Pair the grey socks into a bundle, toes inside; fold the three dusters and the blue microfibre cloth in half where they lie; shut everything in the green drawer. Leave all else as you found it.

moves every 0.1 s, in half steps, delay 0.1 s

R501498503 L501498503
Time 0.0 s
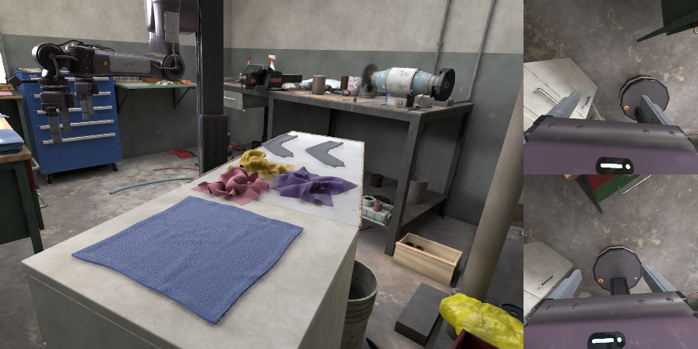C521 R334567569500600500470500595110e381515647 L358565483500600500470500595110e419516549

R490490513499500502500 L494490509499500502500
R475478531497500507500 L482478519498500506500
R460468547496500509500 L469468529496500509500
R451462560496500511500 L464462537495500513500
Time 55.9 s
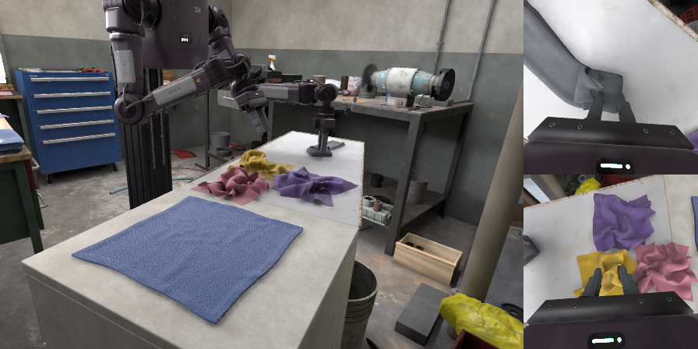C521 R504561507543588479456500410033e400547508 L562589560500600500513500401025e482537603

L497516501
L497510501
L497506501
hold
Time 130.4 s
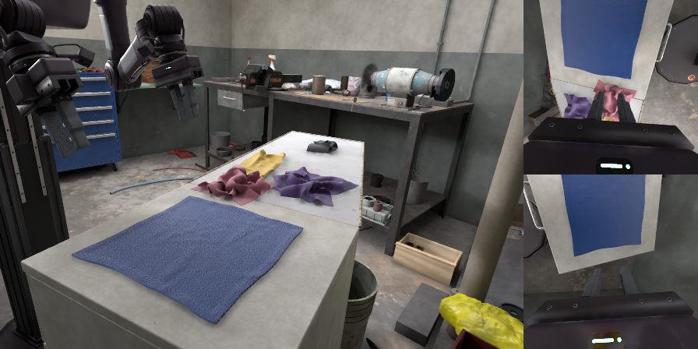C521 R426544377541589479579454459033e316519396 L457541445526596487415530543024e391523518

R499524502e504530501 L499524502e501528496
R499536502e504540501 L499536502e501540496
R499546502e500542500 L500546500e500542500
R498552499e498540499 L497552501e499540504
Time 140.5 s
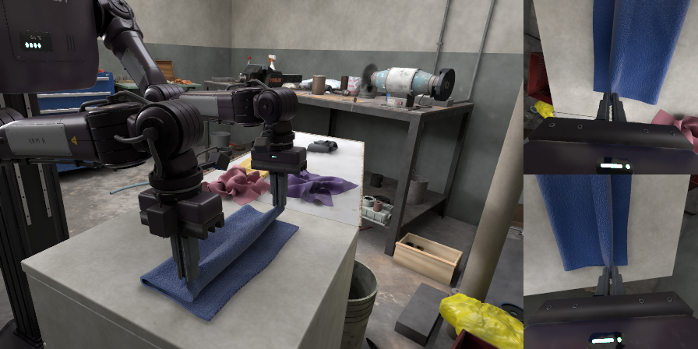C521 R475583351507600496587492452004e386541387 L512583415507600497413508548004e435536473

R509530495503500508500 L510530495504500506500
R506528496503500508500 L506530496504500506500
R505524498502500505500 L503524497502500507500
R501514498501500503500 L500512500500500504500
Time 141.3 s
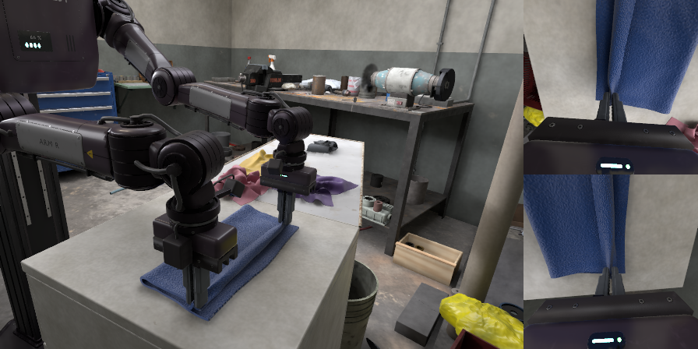C521 R477591349501600500588499452004e392534383 L515591413500600500412500548004e442524468

hold
R497498501502500501516 L497500503500500500516
R497500501
hold
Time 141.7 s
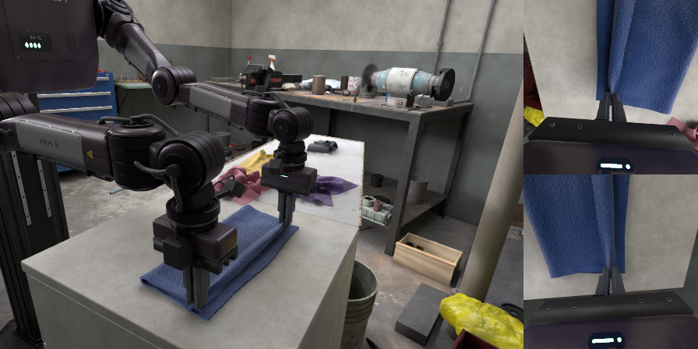C521 R477591349500600501588500452004e393534383 L515591413500600500412500548004e443524468

hold
hold
hold
hold
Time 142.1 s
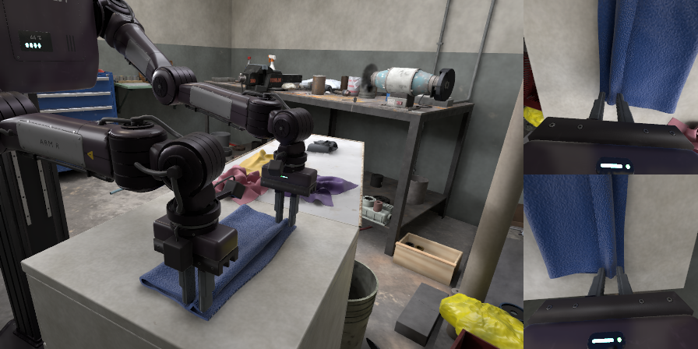C521 R478591349500600501588500452020e393534383 L515592413500600500412500548020e443524468

hold
L494498504
hold
R499498502498500499500 L497498503
R503498499496500494500 L502498501498500495500
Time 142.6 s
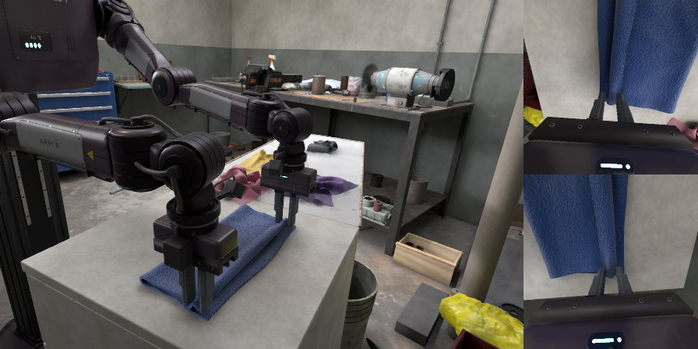C521 R478591349500600500588500452020e393534383 L515592414500600500412500548020e442524468

R509498495494500489500 L508498497494500487500
R516498491492500486500 L516498493493500484500
R523498490493500484500 L523496490493500484500
R527498487493500484500 L527498487492500486500
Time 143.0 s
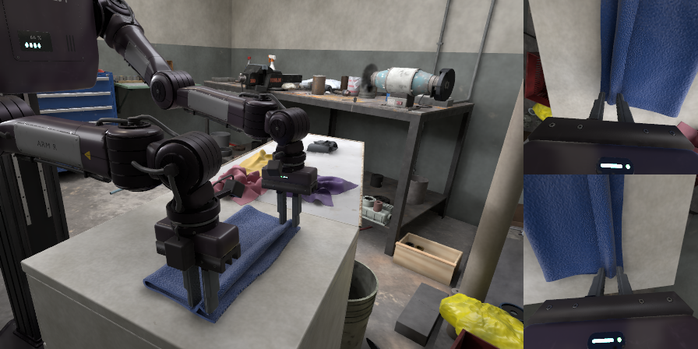C521 R481591347508600495587490452020e391535383 L518591412509600496413510548020e441527470

R527500487493500484500 L524498488491500486500
R521498491491500484500 L519496490491500484500
R512496496492500486500 L512496496493500484500
R505488498495500491500 L504490500
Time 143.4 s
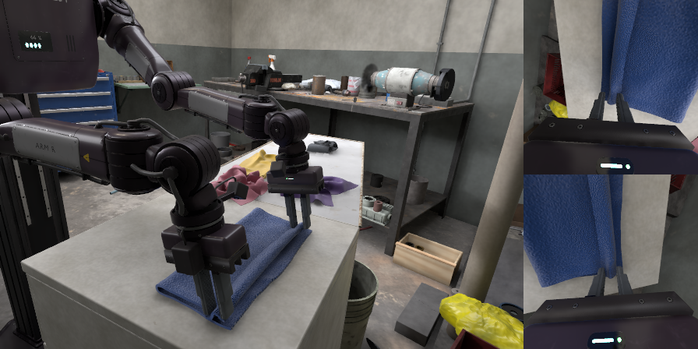C521 R486591345520598490586478453020e390536383 L523591409519598490414522547020e441527470

R500478500 L499480502
R495464502 L497464503
R495452502 L494452504
R492442503 L490442505
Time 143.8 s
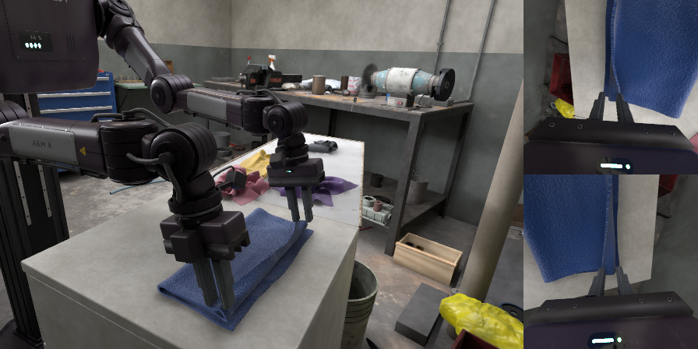C521 R487586344522597488585475454020e389537383 L524586409522597489415524547020e440529472

R490440505 L489440506
R491462505 L491462505
hold
hold
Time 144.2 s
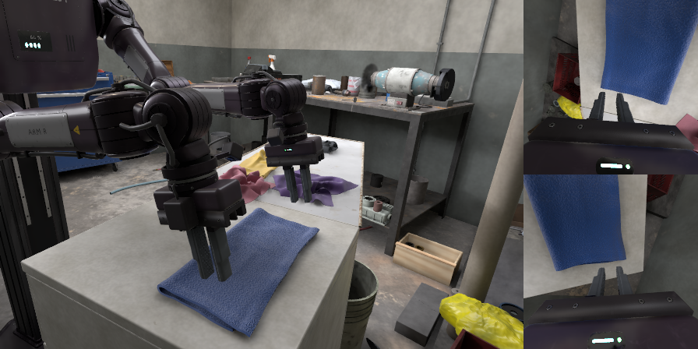C521 R485576345522597488585475453020e389537383 L522576410522597489415524546020e439531472

R500498500 L500498500
R499498502501502498507 L497496501498498499508
R502500501504514495500 L498498499494486500500
R504502500507526494500 L501504498491474501500
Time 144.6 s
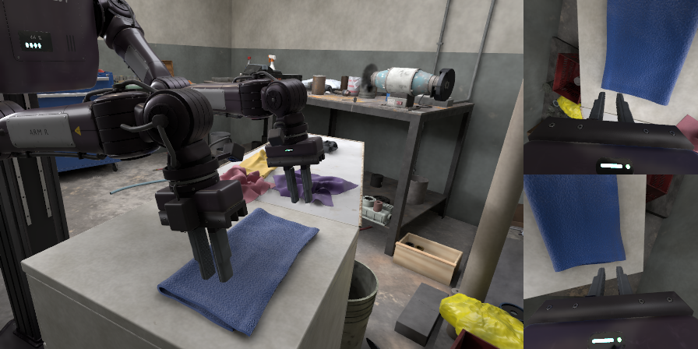C521 R486576345523597489584475452020e389537384 L523576409522597488414525544020e439531472

R506504500509532493500 L503504497488468502500
R509504499510532491500 L504504495488468502500
R509502499508532490500 L504504495488468502500
R507502498507532492500 L503502497487468501500
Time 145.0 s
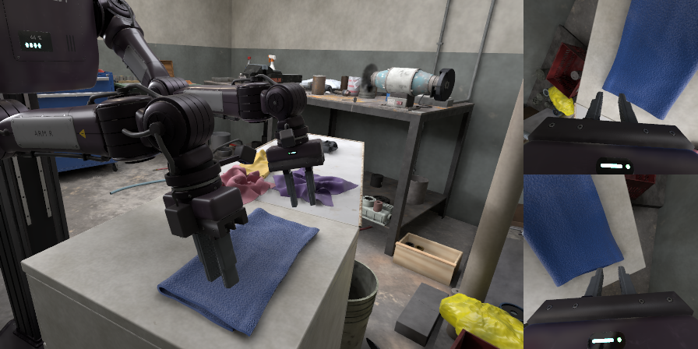C521 R488578344526596489566474429027e390537385 L524578408523596485405526517028e438531471

R506504500507530492500 L503502497487468501500e496492483
R506504500507530492500 L501504496488468502500
R507504498510532491500 L502504494488468502500
R509502499510532491500e516488513 L503504497488468502500
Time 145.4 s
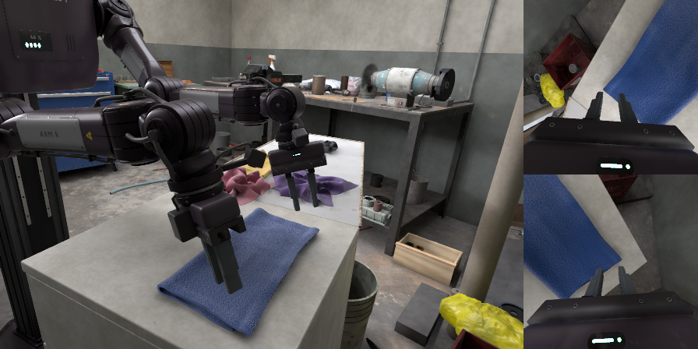C521 R490579344529595489548475416027e390537386 L525579407526595482403525494028e437531469

R509504499507530492500 L503502497488468502500
R508504501507530492500 L503502497488468502500
R506504500507532492500 L503504497488468502500
R504504500507532492500 L501504496488468502500
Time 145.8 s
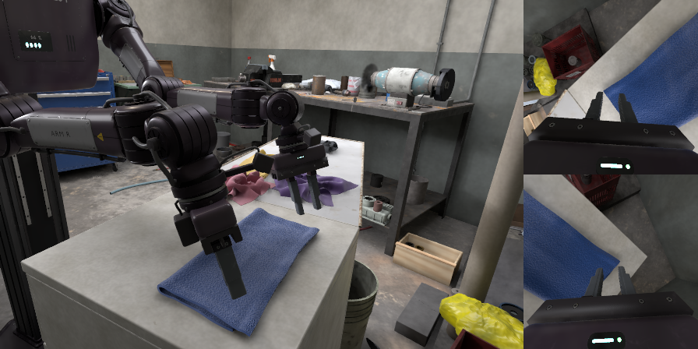C521 R492580344532594488525479405027e393536389 L526580406528594481408521468028e436530467

R507502498508532490500 L501502496487468501500
R509502499508532490500 L503502497487468501500
R506504500509530493500 L501504496488468502500
R506504500509530493500 L503504497488468502500
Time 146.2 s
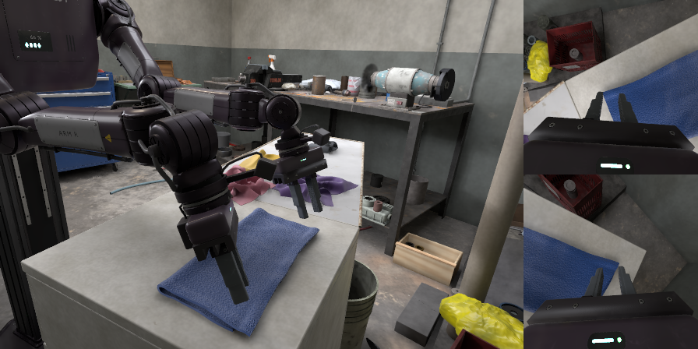C521 R494581343535592486500485401027e394535391 L528581404532592479418515445028e434530465

R509502499507532492500 L503504497488468502500
R507502498507532492500 L501504496488468502500
R507502498508530490500 L501502496488468502500
R506504500508530490500 L503502497488468502500
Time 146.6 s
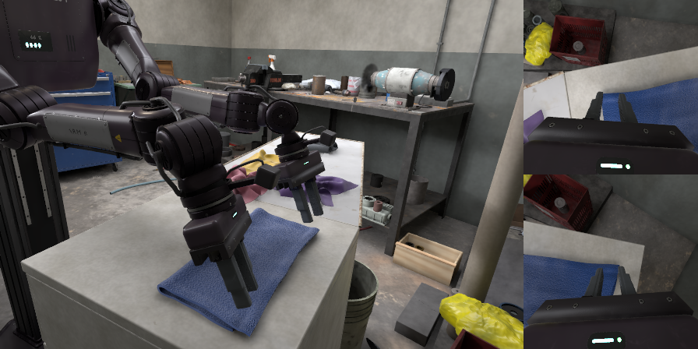C521 R497583342537591483475492403027e396533393 L529583403535591479434508425028e434528462

R506502500507532492500 L501502496488468502500
R506502500507530492500 L501504496488470502500
R504500501504518495500 L500500500494482500500e509490499
L497498501498494499500
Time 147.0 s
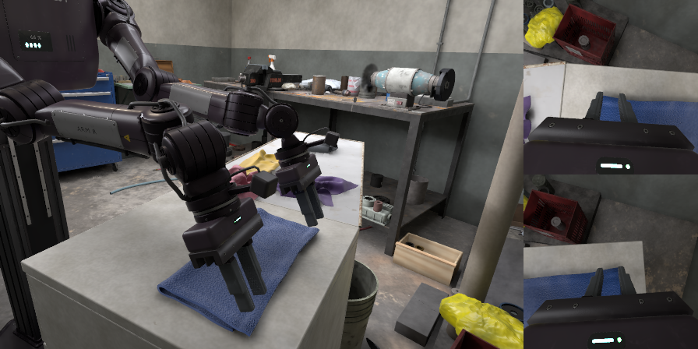C521 R499584342539590480454500411027e399531395 L530584402538590480453500412028e434525460

R496496500500500500500
hold
hold
hold
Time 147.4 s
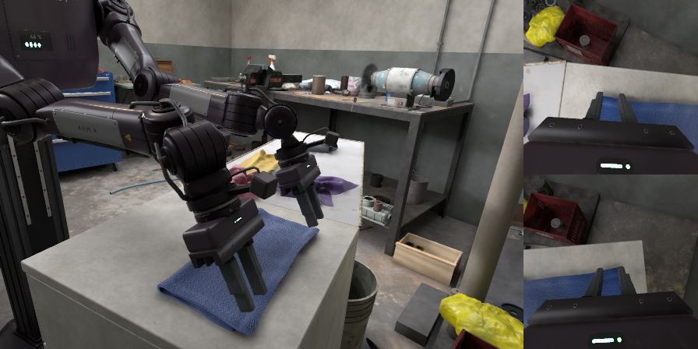C521 R499584342538590480454500411027e399530395 L530584402539590480454500411028e434526460

L497496503
L496496505
L496496505
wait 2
R496510500 L500510504
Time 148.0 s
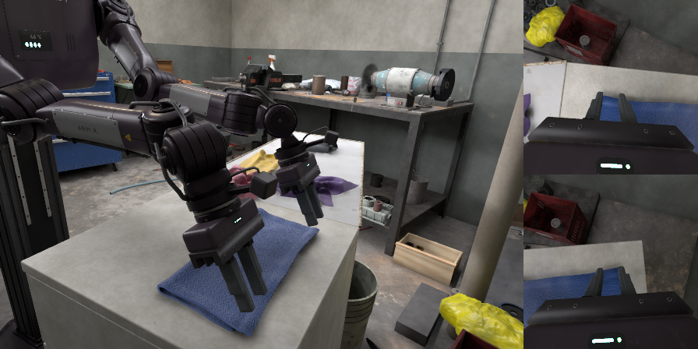C521 R499584342538590480454500411027e399530395 L530584402539590480454500411028e433526460

R494520500 L502522505
R494524500 L500524506
R496522500 L499520504
R496522500 L497522503
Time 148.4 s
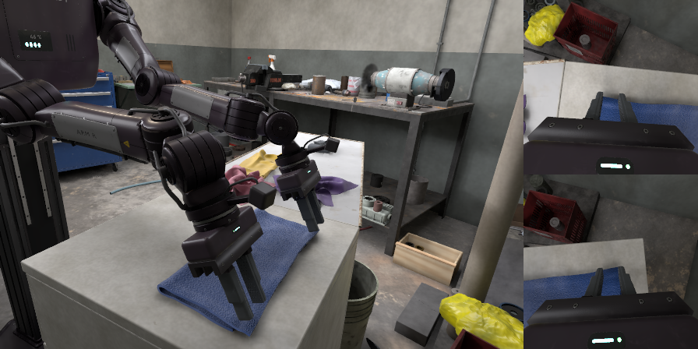C521 R498588342538590480454500411027e398531395 L531588402539590480454500411028e434525461

R497522501 L497520503
R497516501 L496518505
R497512503 L497512503
hold
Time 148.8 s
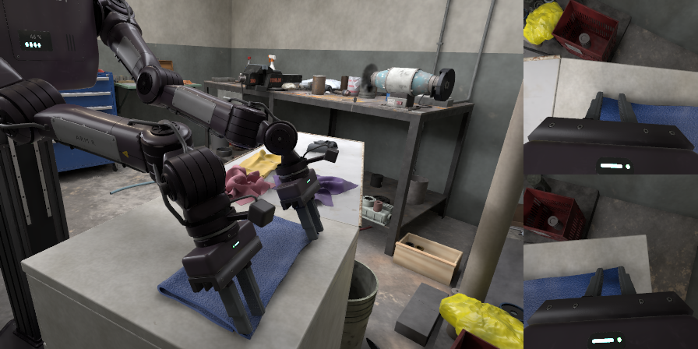C521 R498593342538590480454500411027e399530394 L531593402539590480454500411028e436525461

hold
hold
R498504506500500500497 L494506500500500500497
R499504508 L491504496
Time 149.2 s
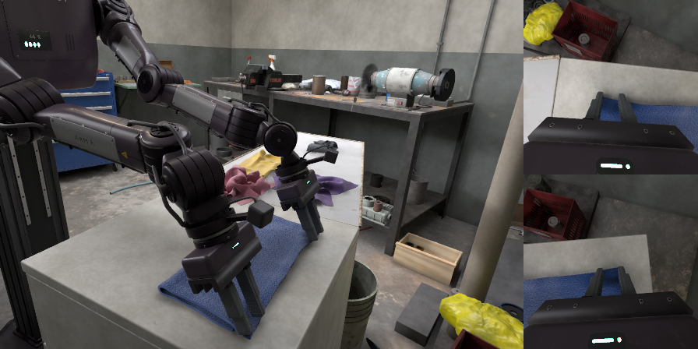C521 R498593342539590480454500411027e399530394 L531593402539590480454500411028e436524461

R500504511 L489504496
R500504511 L489504496
R499504508501500503497
R498504506 L492504499
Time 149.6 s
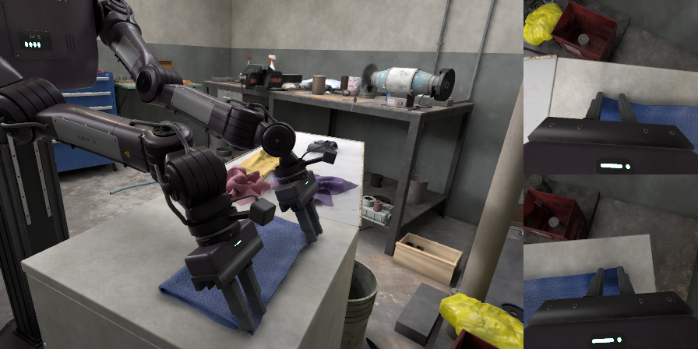C521 R499593343539590479454500411021e399530395 L530593401539590479454500411028e435524460

R497504503500500500497 L493504502501500503500
L493504502501500503497
R497504503502500501497
L494504504502500501497
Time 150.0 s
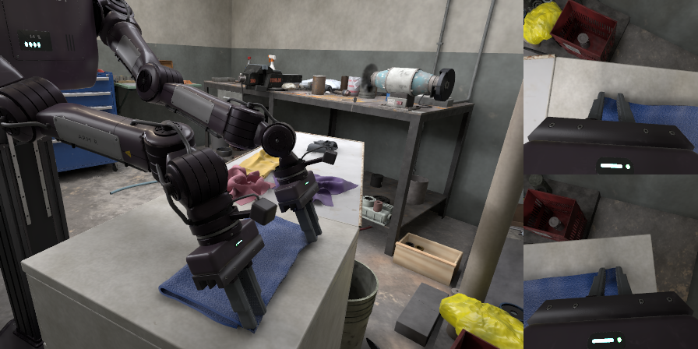C521 R499593344539590479454500411016e399530395 L530593400539590480454500411023e436523460

R495504502499500502497
L494504504500500500497
R495504502500500500497
L494504504502500501497
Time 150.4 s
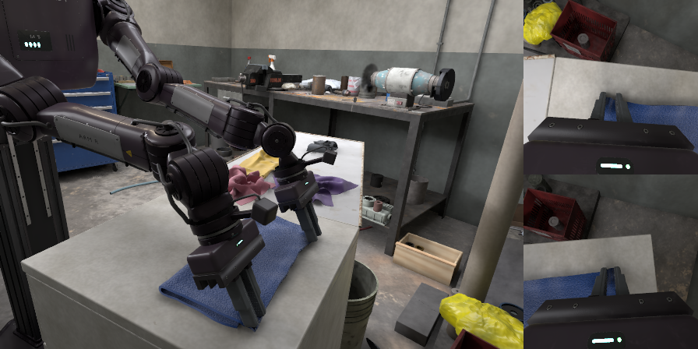C521 R499593344539590479454500411010e399530395 L530593400539590479454500411017e436524460

R495504502502500501497
L496504505500500500497
hold
R495504502499500502500 L493504506501500503497
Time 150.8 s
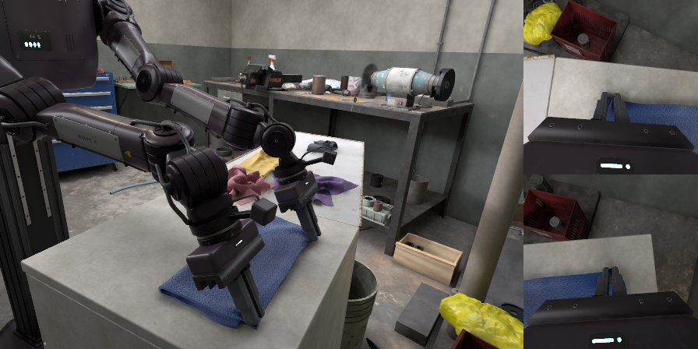C521 R499593344539590480454501411005e399530395 L530593400539590479454500411012e436523460

hold
L496504505500500500497
hold
L494504504
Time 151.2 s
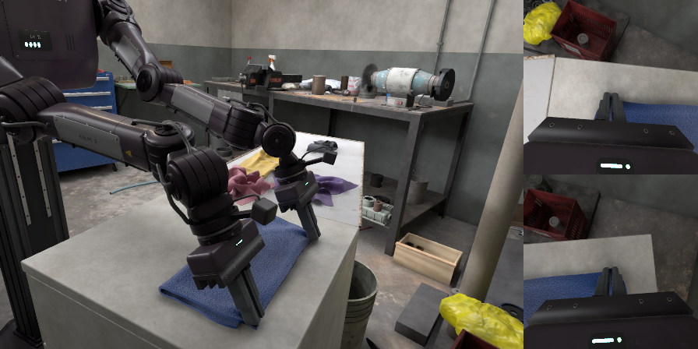C521 R499593344539590480454500411005e399530395 L530593400539590479454500411004e436524460

R495502502500500500497 L494502504
R494488504 L491490505500500500497
R492474503499500497500 L491474507501500498500
R490462505 L491462507500500496500e487524510
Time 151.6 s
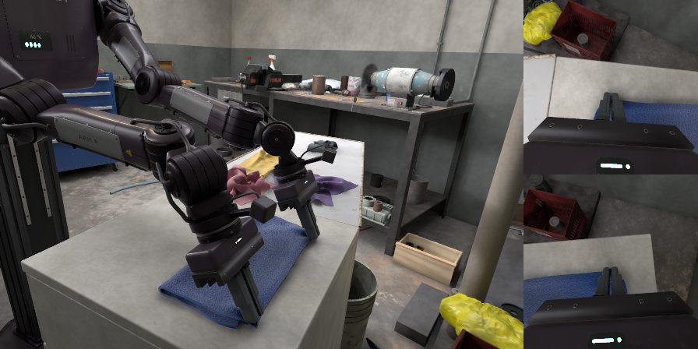C521 R499591344539590480454500411004e399531395 L529592401539590479454500411004e434525460

R484460509497500497500 L488458508498500495504e487530516
R484458509498500495500 L486460509498500495500e489526517
R484458509498500495504e486516503 L484458509e490520513
R479454509497500497500e482518502 L481454510498500495500e489522517
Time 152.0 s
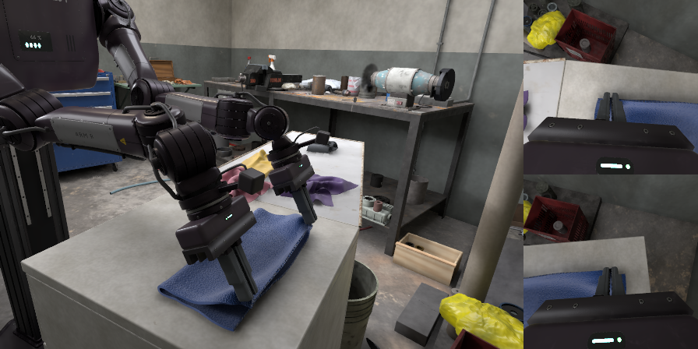C521 R496583345543588478454500411004e395535399 L527583402542588478454500411004e430532464

R473452513498500495500e480520503 L478452513496500494500e489526523
R468448515496500494500 L470448516498500495500
R463448518496502494500 L464446520498500495500
R460452521498502495500 L461452523496500494500
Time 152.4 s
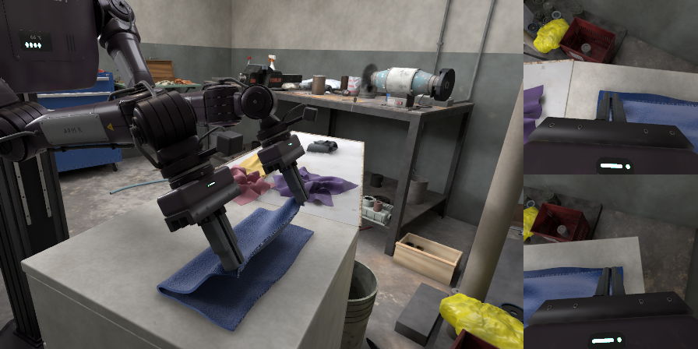C521 R491572348546585476454500411004e389541400 L522572405546586476454500411004e426539469

R457458522498500495500 L459460523497500492500
R454464523498500495500 L457466522
R453470522497500497500 L456470524499500497500
R450474523497500497500 L453472527499500497500
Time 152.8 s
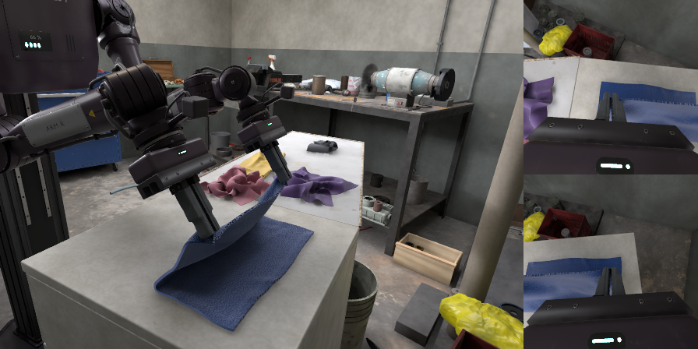C521 R481563354550583474454500411004e381547399 L512563410549583474454500411004e422545477

R449476525497500497500 L450476528498500495500
R444478527499500497500 L448478529
R442482529499500497500 L445480530499500497500
R439486530498500495500 L443486531500500496500
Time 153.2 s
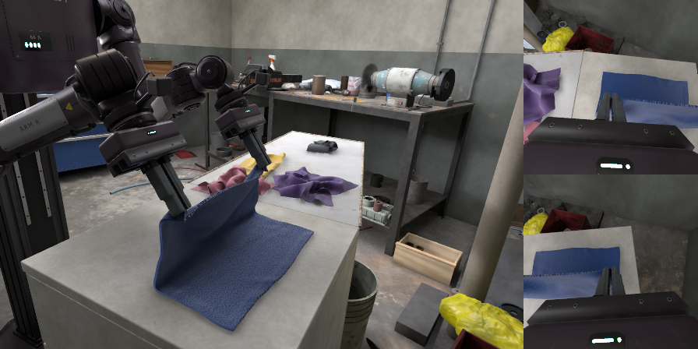C521 R468558361552581473454500411004e367552389 L500558417552581473453500411004e421551491

R442490529 L445490530498500495500
R460494519 L465494518
L489498506
hold
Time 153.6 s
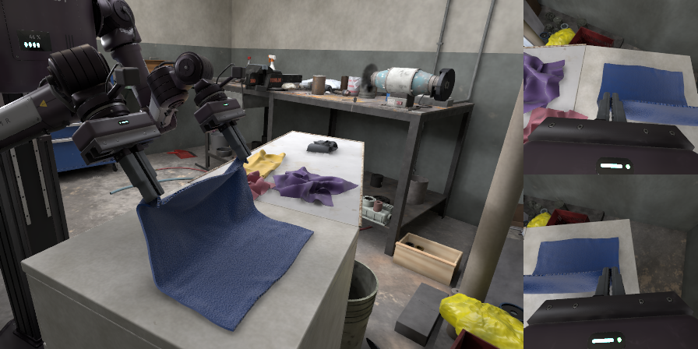C521 R460557365554580472454500411004e359553382 L492557421554579471453500412004e422552500

hold
hold
hold
hold
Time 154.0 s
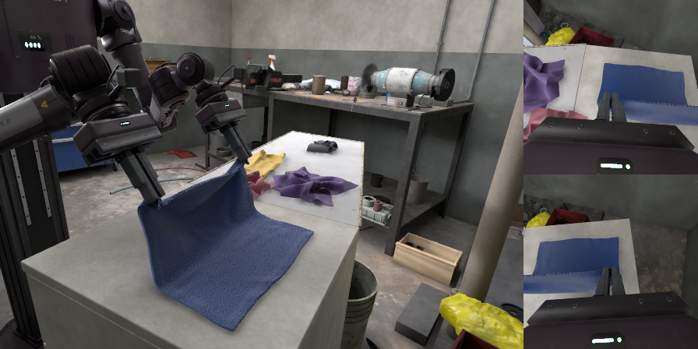C521 R460557365553580472454500411004e360553382 L492557421554580472453500411004e422552500

R497498503
hold
hold
hold
hold
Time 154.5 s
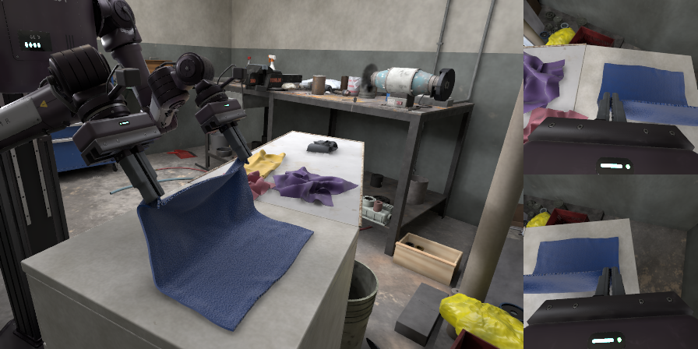C521 R460557365553580472454500411004e359553382 L492557421554580472453500411004e422552500

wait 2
R517500489501500503500 L518500492503500503500
R536504480502500505500 L537504482503500508500
R545510479503502508500 L544510476503500508500
R543514478503502508500 L541516477503500508500
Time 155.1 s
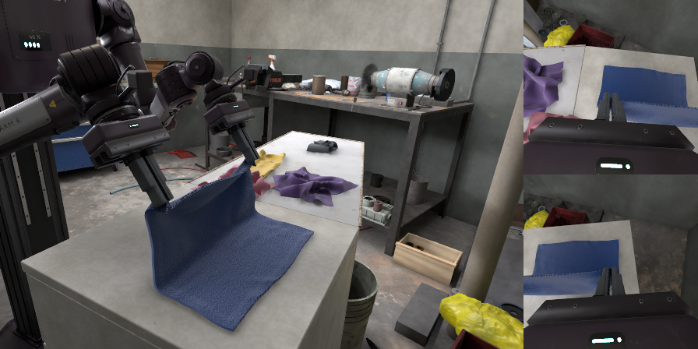C521 R465558362551582473454500411004e364552385 L498558418550582473454500411004e422551494

R538514479504500506500 L540516479504500506500
R535518482504500506500 L538516480504500506500
R537524482502500505500 L538522480502500505500
R540528479502500505500 L540530479502500505500
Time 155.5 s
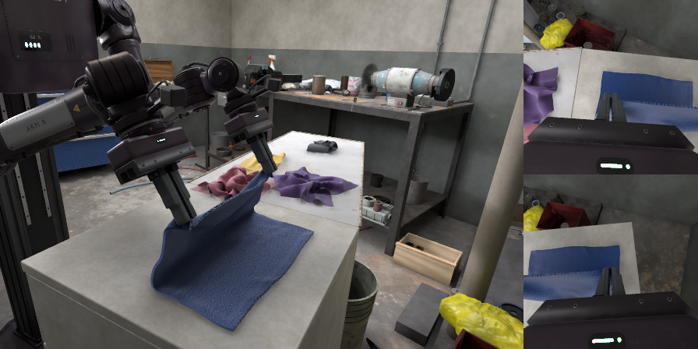C521 R475562357546585476453500412004e374549391 L507562413546586476454500411004e424548483

R538536479502500505500 L540538479502500505500
R538542480500500504500e544476535 L538542480502500505500
R534544483500500504500 L533544483
R529544486502500505500 L531544486501500503500
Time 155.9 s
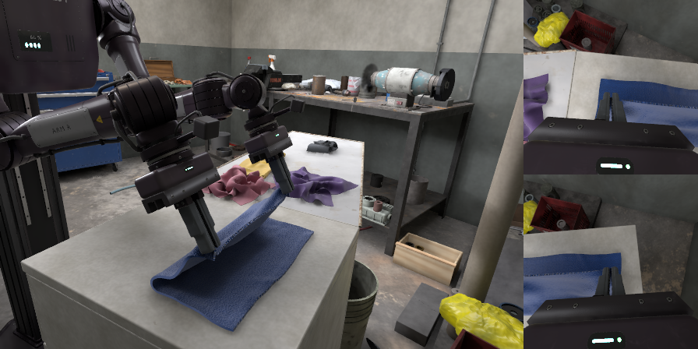C521 R484571352542588478454500411004e384545398 L516571408542588478454500411004e425543474

R525542486 L529542488501500503500
R522540487e519484497 L524540488501500503500
R520540488502500501500e516484491 L519540490
R515540489 L518538492502500501500
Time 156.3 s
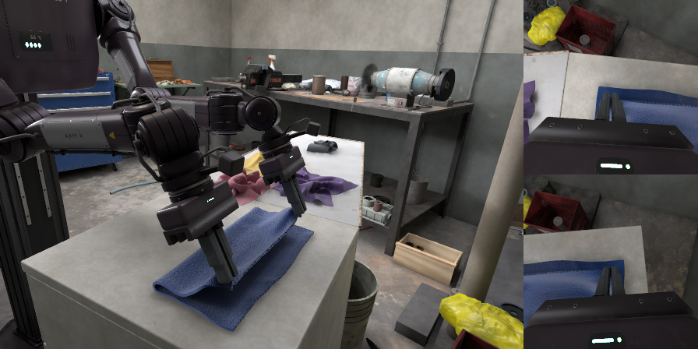C521 R490581349540589479454500411004e389541400 L522581404540589479454500411004e427538468

R514536492501500503500 L513536494501500503500
R510530495 L508530497
R503524497 L504526500
R498520499 L502520501
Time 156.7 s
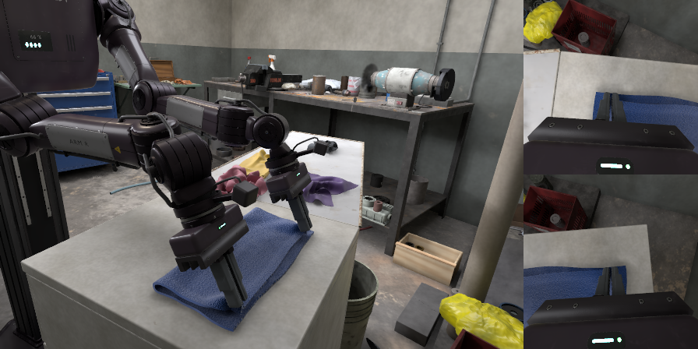C521 R493589347538590480454500411004e392538398 L526590403538590480453500411004e430533465

R496512500
R497502501 L497500503
hold
L497500503
hold
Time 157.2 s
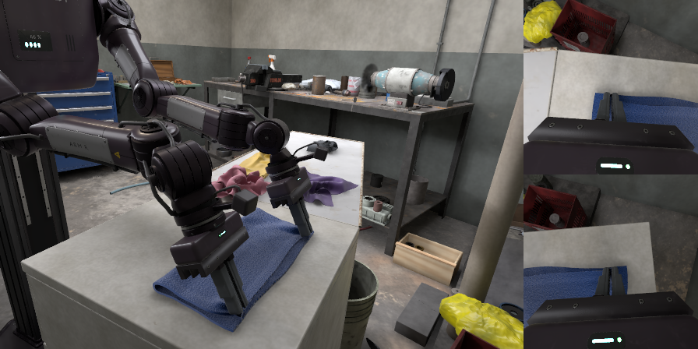C521 R493592347539590480454500411004e392538398 L526592402539590479453500411004e431533465

hold
hold
R498500499 L497500501
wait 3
R500500500 L502500501
L504500500
R501498498 L504498500
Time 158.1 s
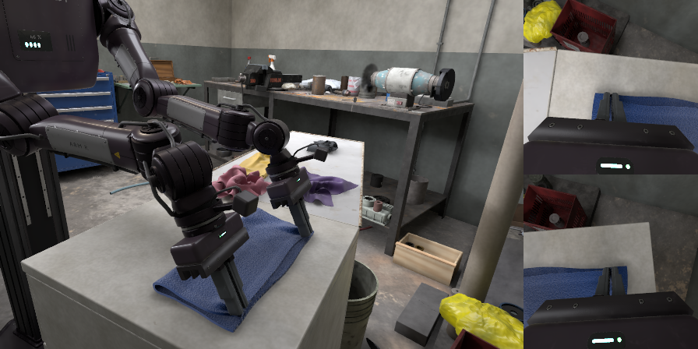C521 R493592347539590480454500411004e393537398 L526592402539590479453500412004e431532465

R501498498 L504498500
hold
hold
hold
